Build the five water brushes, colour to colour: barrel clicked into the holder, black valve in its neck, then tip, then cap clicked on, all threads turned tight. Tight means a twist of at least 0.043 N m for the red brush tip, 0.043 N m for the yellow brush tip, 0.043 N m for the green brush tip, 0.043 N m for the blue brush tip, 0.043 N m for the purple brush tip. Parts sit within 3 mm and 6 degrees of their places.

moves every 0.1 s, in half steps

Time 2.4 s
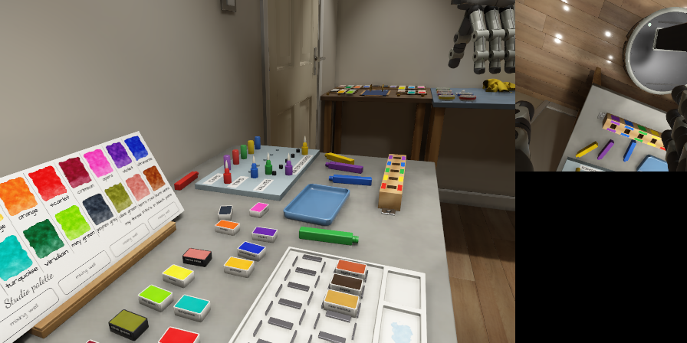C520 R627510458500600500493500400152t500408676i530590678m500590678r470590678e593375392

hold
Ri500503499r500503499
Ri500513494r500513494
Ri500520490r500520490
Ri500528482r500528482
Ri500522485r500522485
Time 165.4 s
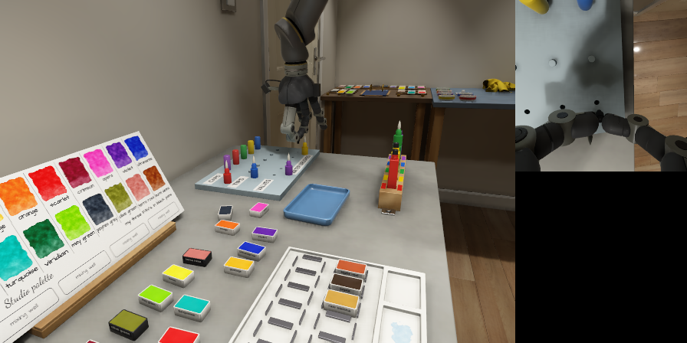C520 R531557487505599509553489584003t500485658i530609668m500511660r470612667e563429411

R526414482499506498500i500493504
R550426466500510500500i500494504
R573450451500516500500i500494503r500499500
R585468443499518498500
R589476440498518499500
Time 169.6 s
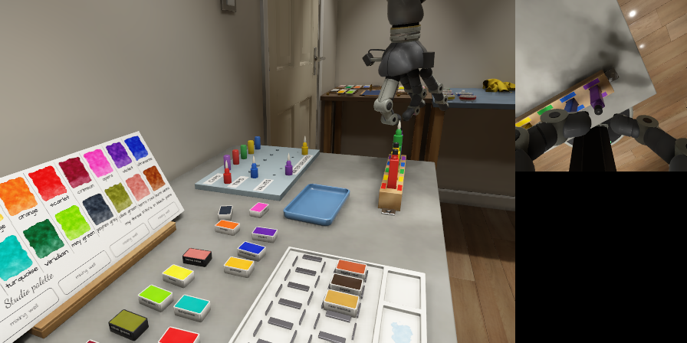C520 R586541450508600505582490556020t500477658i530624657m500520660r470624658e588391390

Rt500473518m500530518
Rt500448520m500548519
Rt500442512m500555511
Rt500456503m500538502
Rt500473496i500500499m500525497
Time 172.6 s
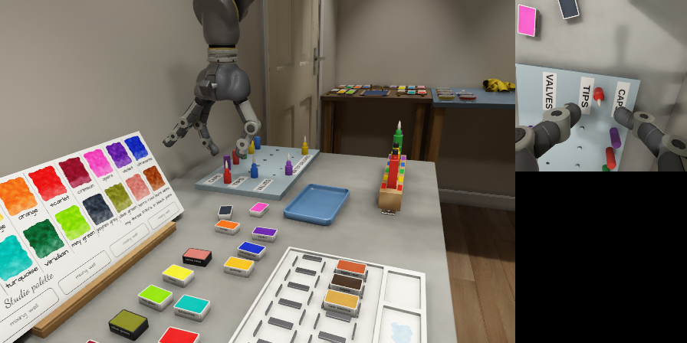C520 R484548433496600502405495530036t500466676i530620661m500525678r470624657e563423400

Rt500504499i500501499m500493498r500495505
Rt500501500i500504496m500499500r500501500
R500504500t500505499i500503497m500497499r500498501
R500520500t500507498i500500499m500494498r500497503
R500538500t500499500i500505495m500502501r500502498
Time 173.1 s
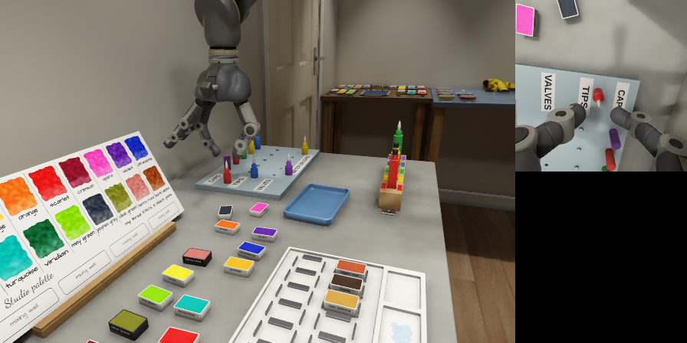C520 R484550433495600502405494531026t500471675i530618663m500520676r470620661e562424401

R500552500t500501500i500505495m500499500r500504497
R500554500498500501500t500500501i500508493m500503502r500504496
R501544502t500503501r500502498
R501528502t500503501
R500512500t500504500
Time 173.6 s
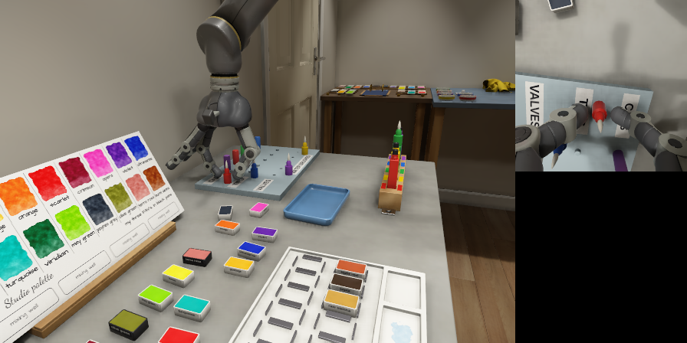C520 R484562433495600501405495531025t500473676i530621660m500522678r470622660e559432403

R502504499t500501499m500497499
Rt500504499i500501499m500492498r500501499
Rt500501500i500503497m500498500r500503497
Rt500502501m500499501
R500498500500498500500t500503501m500498501
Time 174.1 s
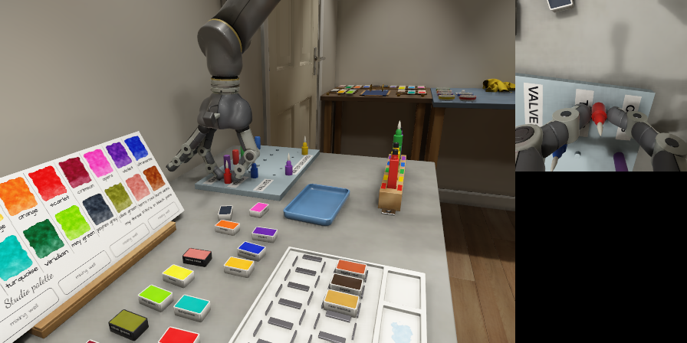C520 R484563433495600501405495531019t500476675i530620661m500518678r470621661e559432403

Rt500504501m500496501
R500500500t500505500m500495500
R502498499t500501499m500498499e498500492
R512486498499494498500t500504498i500503497m500494497r500502498
R529474498497484497500t500506497i500499501m500489495r500498501
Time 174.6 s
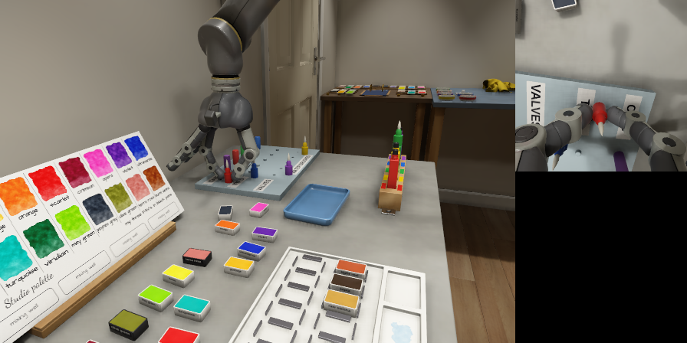C520 R485561433495600501404495528015t500478676i530620661m500516678r470621661e559431402

R559474495492464494500t500508497i500495504m500488495r500494505
R589482490487442491500i500493506r500493505
R598486479485428492500i500492506r500495504
R596482471484422494500i500493505r500495503
R591476462483418499500r500494504
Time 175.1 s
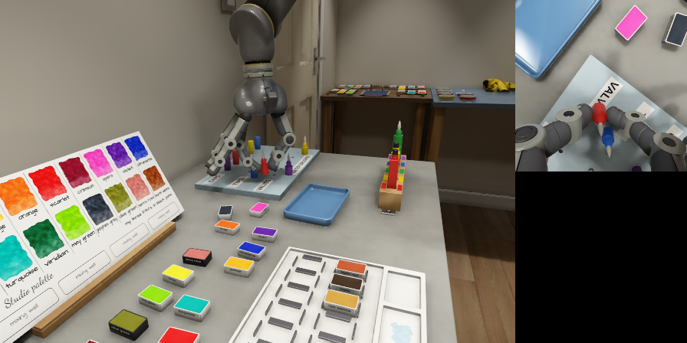C520 R507556428503599490404500474013t500479675i530610669m500515678r470611668e571417412

R589472461484416503500
R584468460485414505500i500501499r500494503
R576466462486414508500
R571464464488414510500
R571462464491414511500i500503498r500495503
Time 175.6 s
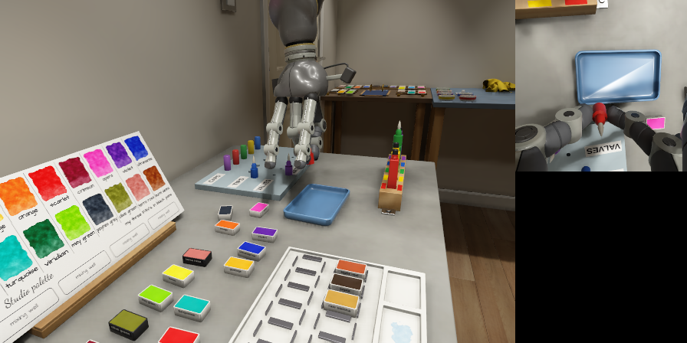C520 R529547418508598483454488412013t500479675i530604673m500515678r470603673e587404420

R567462465493414512500r500494503e554454500
R566466470496416514500
R565468472498416513500
R565470474500414513500r500497501
R566472476502414512500
